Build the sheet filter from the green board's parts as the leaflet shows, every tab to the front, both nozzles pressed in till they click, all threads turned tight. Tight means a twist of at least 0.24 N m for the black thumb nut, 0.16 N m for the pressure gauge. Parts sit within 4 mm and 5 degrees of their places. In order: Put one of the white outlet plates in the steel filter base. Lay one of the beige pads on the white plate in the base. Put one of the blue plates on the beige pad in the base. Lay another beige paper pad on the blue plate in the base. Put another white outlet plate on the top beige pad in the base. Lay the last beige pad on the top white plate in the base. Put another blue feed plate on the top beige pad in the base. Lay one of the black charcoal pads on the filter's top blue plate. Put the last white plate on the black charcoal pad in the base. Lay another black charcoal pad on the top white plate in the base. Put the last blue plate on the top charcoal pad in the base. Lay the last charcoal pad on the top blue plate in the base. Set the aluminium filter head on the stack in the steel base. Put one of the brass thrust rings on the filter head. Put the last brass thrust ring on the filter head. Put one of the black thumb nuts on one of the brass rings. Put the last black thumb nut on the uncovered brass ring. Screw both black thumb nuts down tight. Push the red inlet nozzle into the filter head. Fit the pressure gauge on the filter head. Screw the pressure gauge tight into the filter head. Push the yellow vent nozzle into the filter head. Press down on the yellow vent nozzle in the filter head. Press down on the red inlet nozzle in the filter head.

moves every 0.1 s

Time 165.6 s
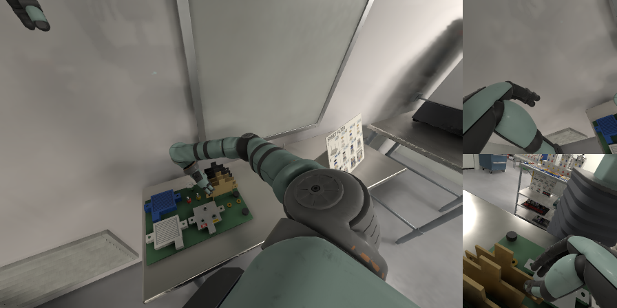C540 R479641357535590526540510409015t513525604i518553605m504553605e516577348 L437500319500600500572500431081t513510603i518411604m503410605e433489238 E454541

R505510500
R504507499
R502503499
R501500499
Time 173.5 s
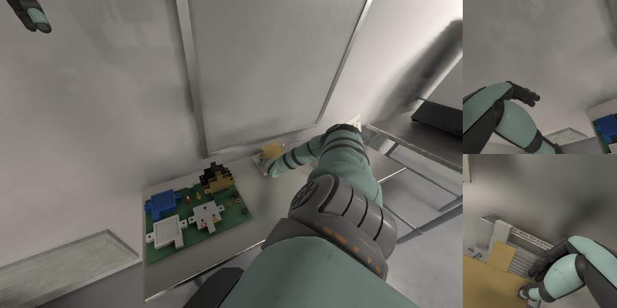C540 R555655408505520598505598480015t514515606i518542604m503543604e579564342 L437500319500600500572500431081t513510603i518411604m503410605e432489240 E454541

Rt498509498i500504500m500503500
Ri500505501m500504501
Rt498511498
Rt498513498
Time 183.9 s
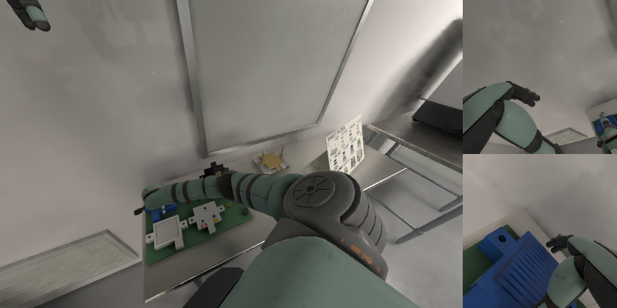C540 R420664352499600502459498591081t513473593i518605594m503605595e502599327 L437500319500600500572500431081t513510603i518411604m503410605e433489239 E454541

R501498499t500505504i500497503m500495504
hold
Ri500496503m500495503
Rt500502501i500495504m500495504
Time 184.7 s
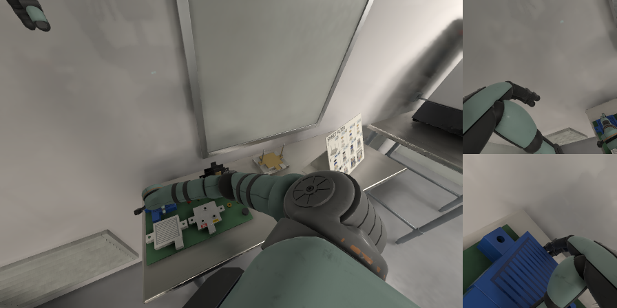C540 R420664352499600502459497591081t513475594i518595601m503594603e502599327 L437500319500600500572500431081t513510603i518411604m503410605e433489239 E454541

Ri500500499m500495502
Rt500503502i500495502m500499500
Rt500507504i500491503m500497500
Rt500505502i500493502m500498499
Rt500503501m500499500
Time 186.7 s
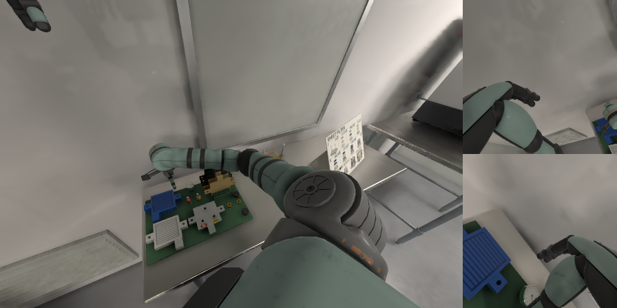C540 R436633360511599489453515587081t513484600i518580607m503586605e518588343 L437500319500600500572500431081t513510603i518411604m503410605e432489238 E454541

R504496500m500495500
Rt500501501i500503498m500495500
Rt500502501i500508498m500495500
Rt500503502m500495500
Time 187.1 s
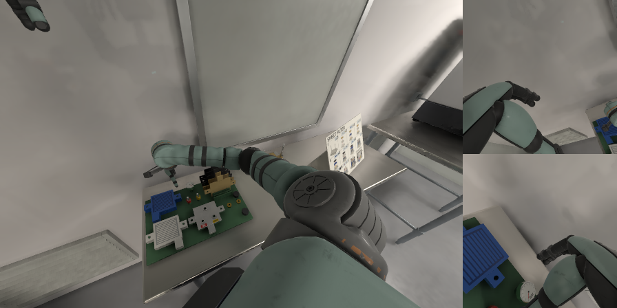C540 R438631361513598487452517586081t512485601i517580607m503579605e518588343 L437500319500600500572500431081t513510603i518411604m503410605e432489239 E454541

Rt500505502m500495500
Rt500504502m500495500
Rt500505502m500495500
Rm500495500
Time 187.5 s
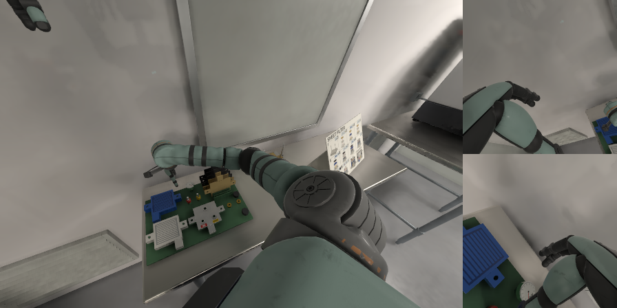C540 R438631361513598487452517586078t512490603i518587605m503573605e518588343 L437500319500600500572500431081t513510603i518411604m503410605e432489238 E454541

Rt500507501m500495500
Rt500508501m500495500
Rm500495500
Rt500505500m500495500
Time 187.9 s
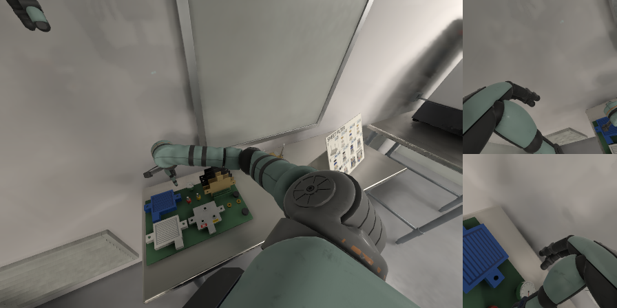C540 R438631361513598487452517586067t512498605i518587605m504567605e518588343 L437500319500600500572500431081t513510603i518411604m503410605e432489239 E454541

Rt500504500m500495500
Rt500504500m500495500
Rt500504500m500495500
Rt500504500m500495500
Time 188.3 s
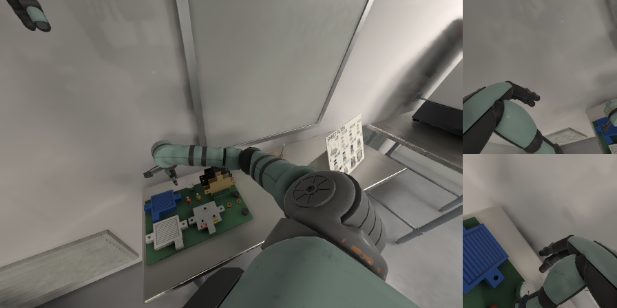C540 R438631361513598487452517586059t512503605i518587605m504561605e518588343 L437500319500600500572500431081t513510603i518411604m503410605e432489238 E454541

Rt500504500m500495500
Rt500504500m500495500
Rt500504500m500495500
Rt500504500m500495500
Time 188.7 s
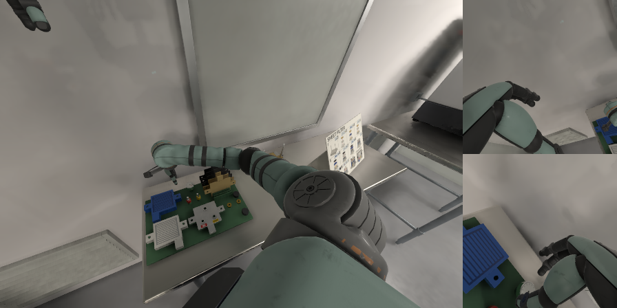C540 R438631361513598487452517586052t512507605i518587605m504555605e518588343 L437500319500600500572500431081t513510603i518411604m503410605e432489238 E454541

Rt500504500m500495500
Rt500504500m500495500
Rt500504500m500495500
Rt500504500m500495500
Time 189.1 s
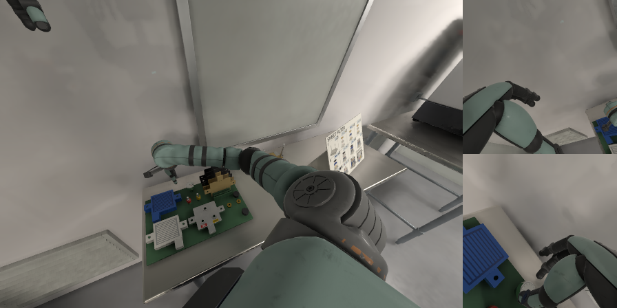C540 R438631361513598487452517586044t512511605i518587605m504549605e518588343 L437500319500600500572500431081t513510603i518411604m503410605e432489238 E454541

Rt500504500m500495500
Rt500504500m500494500
Rt500504500
Rt500504500
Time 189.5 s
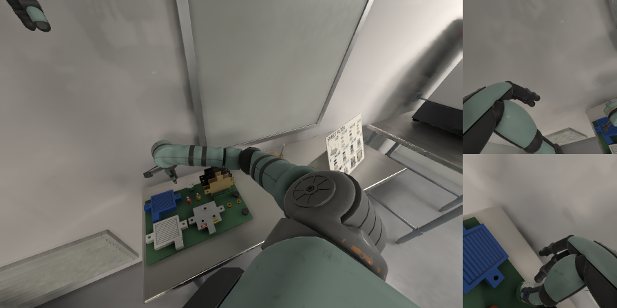C540 R438631361513598487452517586037t512516605i518587605m504543606e518588343 L437500319500600500572500431081t513510603i518411604m503410605e432489238 E454541

Rt500504500
Rt500504500
Rt500505500
hold
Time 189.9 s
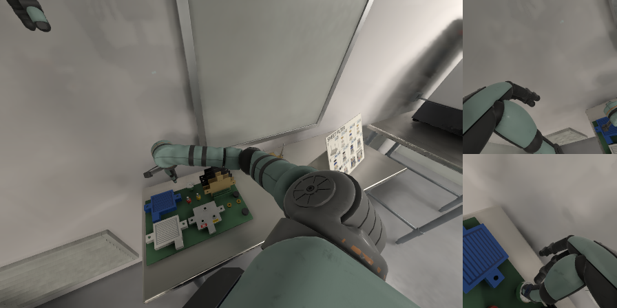C540 R438631361513598487452517586032t513520605i518587605m504542606e518588343 L437500319500600500572500431081t513510603i518411604m503410605e432489238 E454541

Rt500505500
Rt500504500
Rt500504500
Rt500504500
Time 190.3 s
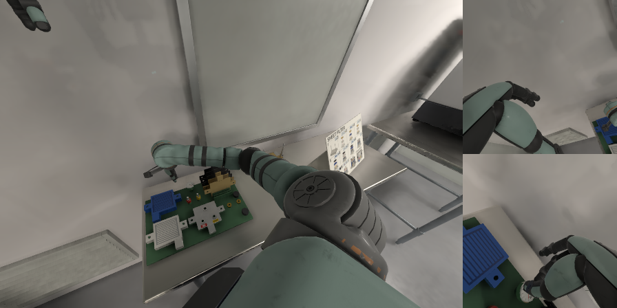C540 R438631361513598487452517586027t513525605i518587605m504542606e518588343 L437500319500600500572500431081t513510603i518411604m503410605e432489238 E454541

Rt500504500
Rt500504500
Rt500505500
hold
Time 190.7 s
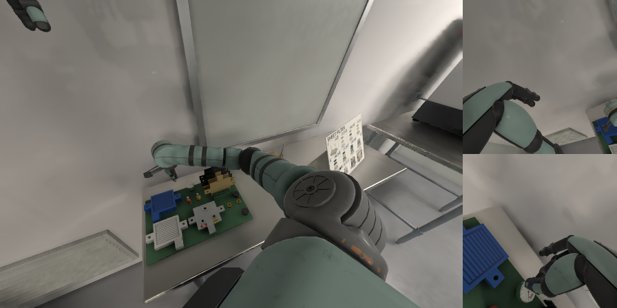C540 R438631361513598487452517586022t513530605i518587605m504542606e518588343 L437500319500600500572500431081t513510603i518411604m503410605e432489238 E454541

Rt500505500
Rt500505500
Rt500503499i500499500m500499499
Rt501508497i500494502m500497499
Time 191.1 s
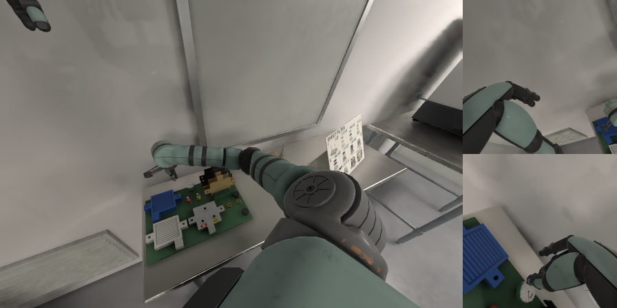C540 R438631361513598487452517586017t513535605i518587605m504542605e518588343 L437500319500600500572500431081t513510603i518411604m503410605e432489238 E454541

Rt500502500i500499501m500499500
Ri500496500
Ri500499500
Ri500500499
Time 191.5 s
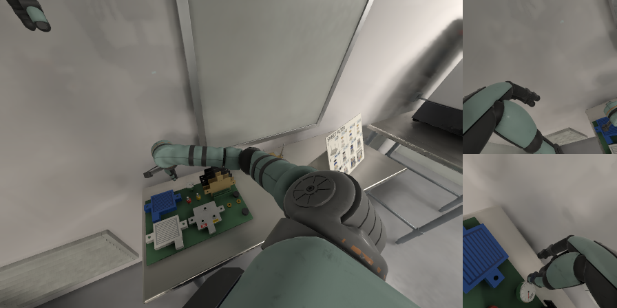C540 R438631361513598487452517586012t513536605i517580607m504542606e518588343 L437500319500600500572500431081t513510603i518411604m503410605e432489238 E454541

hold
Ri500503498m500500499
Ri500503498
Rt500505498i500505499m500499499
R498500497501500501500t500497501i500508498m500506502
R494503495502501501500t499471502i500516494m499532503
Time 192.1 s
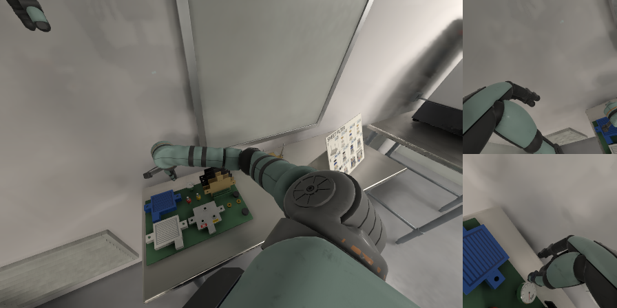C540 R437632361512599488452516586016t513536605i517585606m503545606e518588343 L437500319500600500572500431081t513510603i518411604m503410605e432489238 E454541

R489506492503502502500t500444494i500518491m499552496
R485509490504502504500t499444489i500517490m500554488
R483512488504502504500t499460487i501513492
R483512488505503504500i501510493m501516492
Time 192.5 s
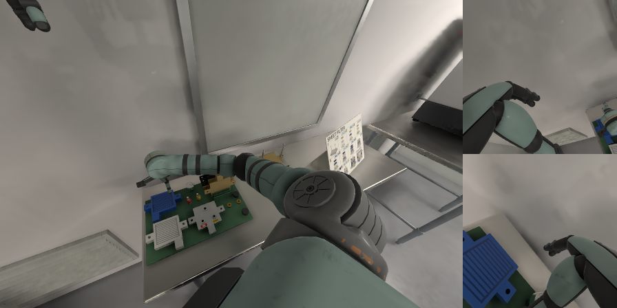C540 R430637357507600493455509589081t512478597i517600599m503602597e514591340 L437500319500600500572500431081t513510603i518411604m503410605e432489238 E454541

R483512489505503504500t500492495i501508493m501506496
R483512489505502504500i500506495
R483512488505502504500i500505496m500502499
R484512489505503504500
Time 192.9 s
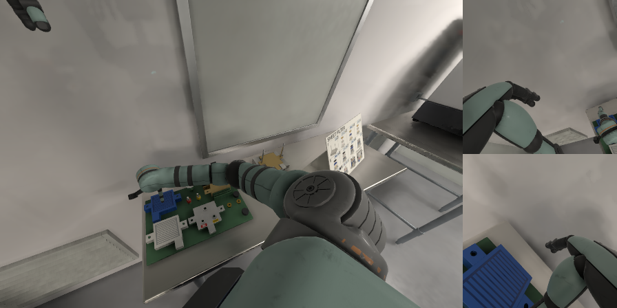C540 R423643353501600500458501591081t513474594i518605596m504605595e508594335 L437500319500600500572500431081t513510603i518411604m503410605e433489239 E454541

R489514492503502503500i500503497
R495516495i500503497
R499514498501500501500i500503497
R501509499i500503497
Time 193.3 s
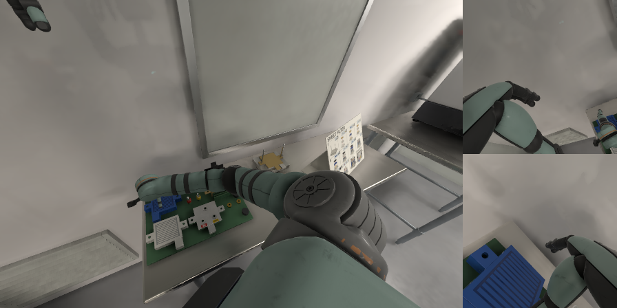C540 R420650352499600502459498591081t513474594i517605596m503606595e505597331 L437500319500600500572500431081t513510603i518411604m503410605e433489239 E454541

R502504499
hold
R500498499i501503497
Ri501503497
hold
Ri500503497
Ri500503497
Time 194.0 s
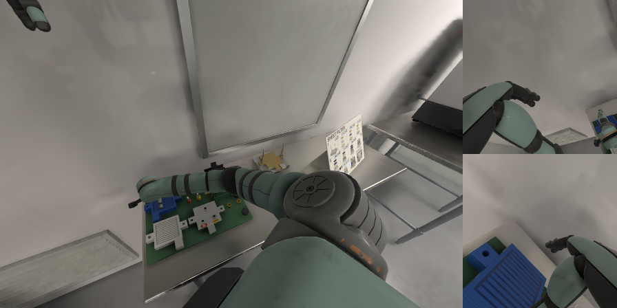C540 R420651352499600502459497591081t513474594i518605596m503606595e505597331 L437500319500600500572500431081t513510603i518411604m503410605e433489239 E454541

Ri500503497
Ri500503497
R501498498i500503497
Ri500503497
Ri500502497
Ri500502497
Ri500502497
Ri500503497
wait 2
Ri501503497
Ri501503497
Ri500503497
Ri500503497
Ri500503497
Ri500503497
Ri500503497
Ri500502497
Ri500502497
Ri500502497
Ri501503497
Ri501503497
Ri501503497
R500500498i500503497
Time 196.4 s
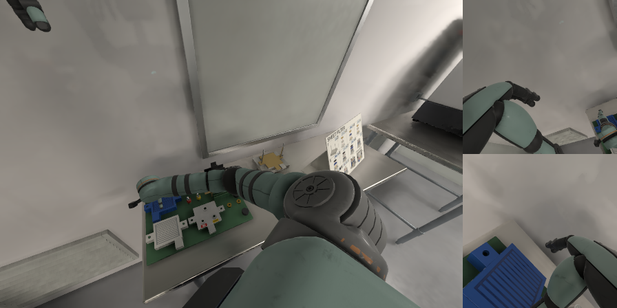C540 R421651352499600502459497591081t513474594i518605596m503606595e505597331 L437500319500600500572500431081t513510603i518411604m503410605e433489239 E454541

R500503498i500503497
R500508499i500503497
R500513499i500503497
R500517498i500503497
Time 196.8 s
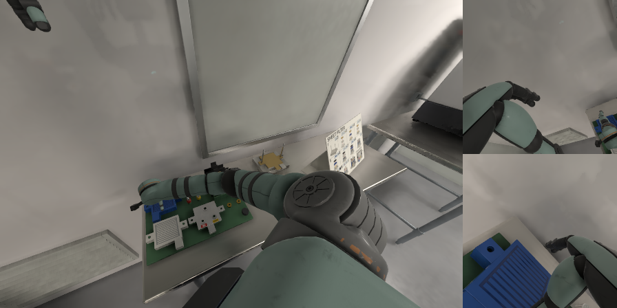C540 R420655352499600502459498591081t513474594i518605596m503606595e504598330 L437500319500600500572500431081t513510603i518411604m503410605e433489239 E454541

R499519498i500503497
R499518499i500503497e493500495
R500512499i500503497
R500506499i500503497
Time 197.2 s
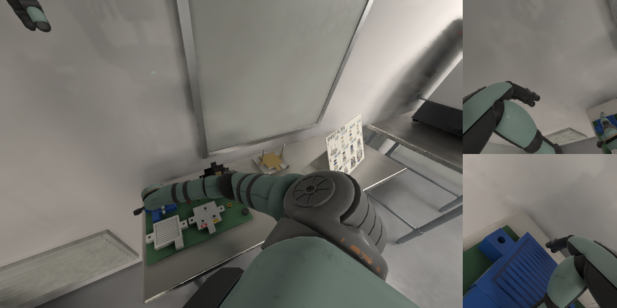C540 R420663352499600502459497591081t513473594i517605596m503606595e502599327 L437500319500600500572500431081t513510603i518411604m503410605e433489239 E454541

Ri500502497
Ri500502497
R501498499i500499499m500499500
Rt500505503i500481509m500495503
Rm500495504
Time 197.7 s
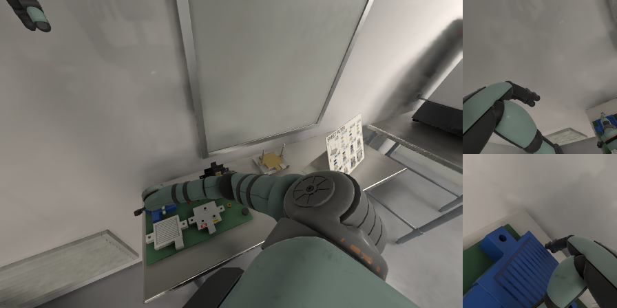C540 R420664352499600502459497591081t513474594i517600599m503604596e502599327 L437500319500600500572500431081t513510603i518411604m503410605e433489239 E454541

Ri501489505
Rt500500501i500494503m500496504
Rt500498498m500495503
Rm500494503
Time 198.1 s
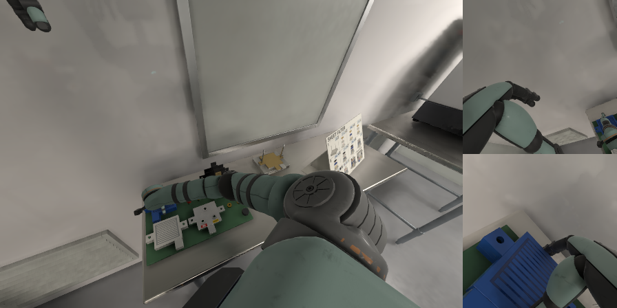C540 R420664352499600503459497591081t513475595i518595602m504599601e502599327 L437500319500600500572500431081t513510603i518411604m503410605e433489238 E454541

Rm500494503
Rt500499499m500495503
Rt500498499m500495503
Rm500499500
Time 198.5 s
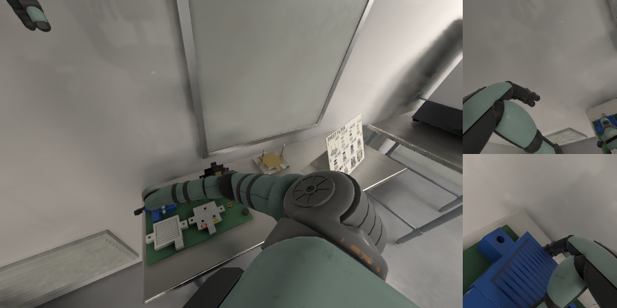C540 R420664352499600503459497591081t513473593i518595602m504593604e502599327 L437500319500600500572500431081t513510603i518411604m503410605e433489238 E454541

Rt500504502i500490504m500498500
hold
Ri500490504
hold
Rt500501501
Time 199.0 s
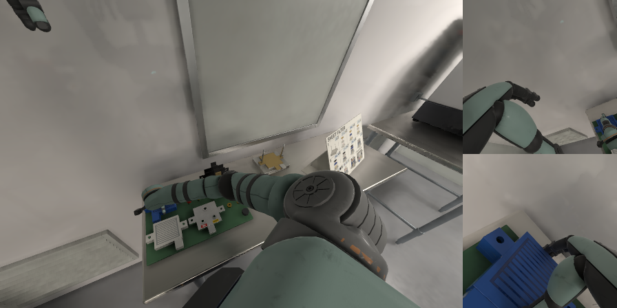C540 R420664352499600503459497591081t513476594i518595602m504593603e502599327 L437500319500600500572500431081t513510603i518411604m503410605e433489238 E454541

hold
hold
Ri500490504m500498500
hold
Rt501500500
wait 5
R500500497
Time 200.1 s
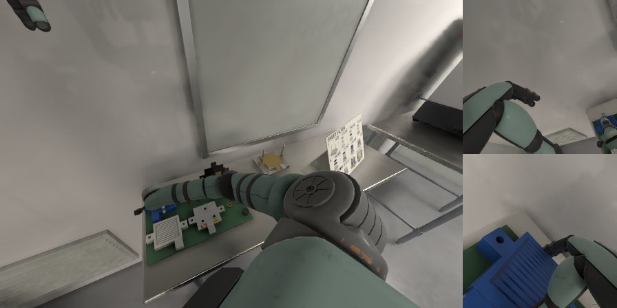C540 R420664352499600503459497591081t513476595i518594602m504593603e502599327 L437500319500600500572500431081t513510603i518411604m503410605e433488238 E454541

R500500498
hold
hold
hold
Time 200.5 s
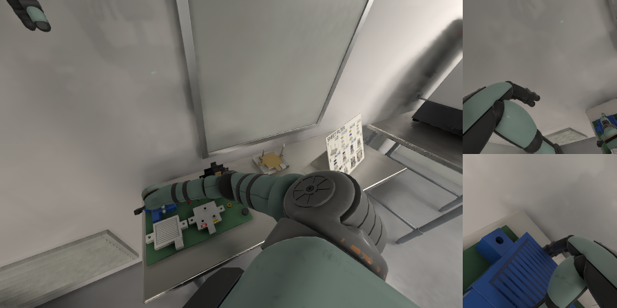C540 R420664353499600503459497591081t513476595i518593602m504592603e502599327 L437500319500600500572500431081t513510603i518411604m503410605e432489239 E454541

R500500497501500500500t501500499
R501501497503500501500
R501501498
R500500498
